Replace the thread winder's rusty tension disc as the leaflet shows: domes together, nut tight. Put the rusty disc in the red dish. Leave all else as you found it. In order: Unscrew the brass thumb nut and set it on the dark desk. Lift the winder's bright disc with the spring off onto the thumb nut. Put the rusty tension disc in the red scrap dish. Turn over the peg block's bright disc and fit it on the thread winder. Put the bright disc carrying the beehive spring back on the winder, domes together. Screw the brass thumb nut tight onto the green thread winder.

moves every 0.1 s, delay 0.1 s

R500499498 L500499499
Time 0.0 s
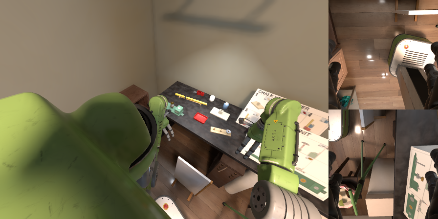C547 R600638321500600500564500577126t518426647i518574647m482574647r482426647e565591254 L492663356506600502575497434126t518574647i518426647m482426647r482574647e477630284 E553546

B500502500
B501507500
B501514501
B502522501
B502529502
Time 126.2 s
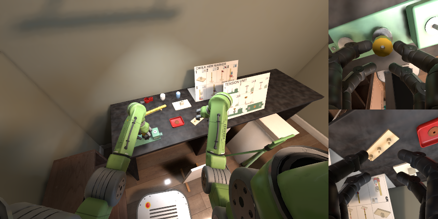C551 R557647358505592539401500512039t518472647i518528647m482528646r482473646e546630269 L461672338500600499600500492025t518519646i518478646m482483646r482516646e449612262 E492550

L492499503501560500500t500488496i500518494m500512496r500487495
L493499505501563499500i500518494
Re500499501 L494499506500563500500i500518494r500496499e499511508
Re500498500 L496499507500563500500e500511510
L498499508500563500500
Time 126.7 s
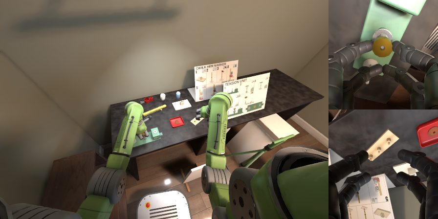C551 R557646358505592539401500512039t518472647i518528647m482528646r482473646e546629269 L458671341500600500542500409022t518518646i518479646m482493642r482506642e449616265 E492550

L500499508500564500500
L502499507500563500500
L504499507500563500500
L506499506500563500500i500516494m500503499r500498499
L508499504500563500500
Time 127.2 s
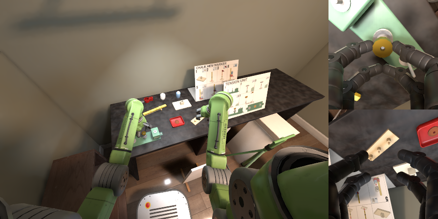C551 R557646358505592539401500512039t518472647i518528647m482528646r482473646e546629269 L458671345500600500437499423022t518518646i518480646m482493642r482506642e450619269 E492550

L509499502500563500500
L509499501500563499500t500489496i500515495m500502499
L510499499500563499500
L510499497500563500500r500498499
L509499495501563500500t500489496i500513496
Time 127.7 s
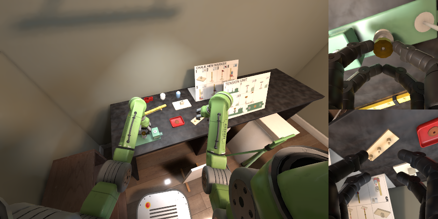C551 R557646358505592539401500512039t518472647i518528647m482528646r482473646e546629269 L462671346500600500403500523021t518519647i518481646m482493643r482506642e451623271 E492550

L508499493500563500500
L507500491500563500500
L505500491500563500500t500489496i500512496r500499500
L503500490500563500500
L501499489500563500500
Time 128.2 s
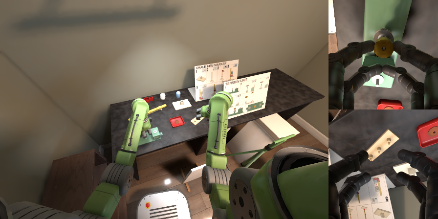C551 R557646358505592539401500512039t518472647i518528647m482528646r482473646e546629269 L465671344500600501468499595021t519519647i518481646m482493643r482506642e452626269 E492550

L499500489499563500500i500511496m500501499
L498500490499559500500
L498500493500538500500m500501500
L499500496500515500500
Li500512496
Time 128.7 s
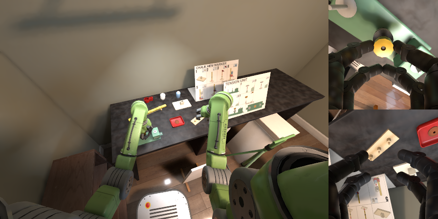C551 R557646358505592539401500512039t518472647i518528647m482528646r482473646e546629269 L465671340500600501563499578022t519519647i518481646m482492643r482506643e451630266 E492550

hold
L500499499500500500500
hold
hold
hold
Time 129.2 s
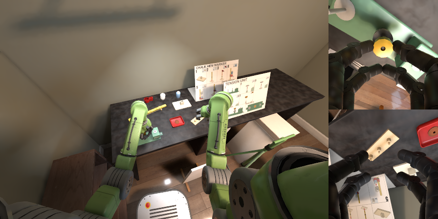C551 R557646358505592539401500512039t518472647i518528647m482528646r482473646e546629269 L465671340500600500564500577022t519519647i518481646m482492643r482506643e451630267 E492550

L500499499500500500500
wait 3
Li501512496
L500499498500499500500t500495499i500506499m500501500r500499500
L500500497500498500500t500501500i500500501m500499500r500501500
L500500497500498500500i500499500
L501500498500494500500t500501500i500498500m500498500r500502500
L502500501500476500500t500501499i500498499m500497500r500503500
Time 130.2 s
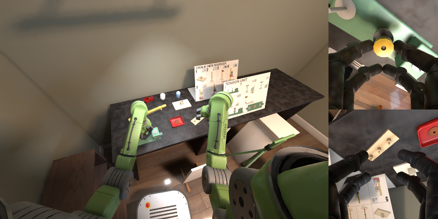C551 R557646358505592539401500512039t518472647i518528647m482528646r482473646e545629269 L465671340500600500562500579025t519521647i518479647m482491643r482507643e451630267 E492550

L502500505500455500500t500502499i500497499m500496500r500504500
L501499507500443500500t500505499i500495500m500489502r500512502
L500499508500441500500i500497500m500488503r500513503
L499499507500441500500t499501500m500490503r500511503
L497499507501441500500m500494502r500507502
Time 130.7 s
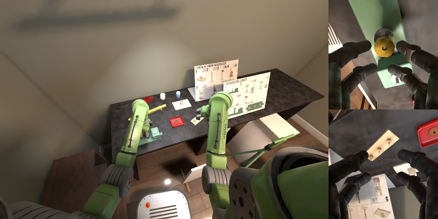C551 R557646358505592539401500512039t518472647i518528647m482528646r482473646e545629269 L465671343500600500482500598035t519526646i518475646m482480645r482519645e452625269 E492550

L495499506501441500500
L494499505500441500500m500498500
L493499503500441500500e498494504
L492499502500441500500m500499500r500501500
L491500500500441500500
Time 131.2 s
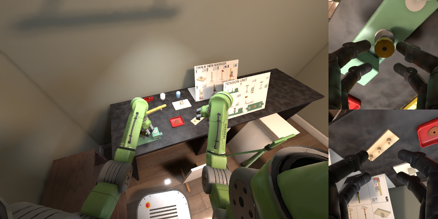C551 R557645358505592539401500512039t518472647i518528647m482528646r482473646e545629269 L463671346500600500406500534033t518525646i518475646m482475646r482524646e451621271 E492550

L491499499500442500500
L492499497501441500500
L492499496501441500500
L493500494500441500500
L494499493500441500500
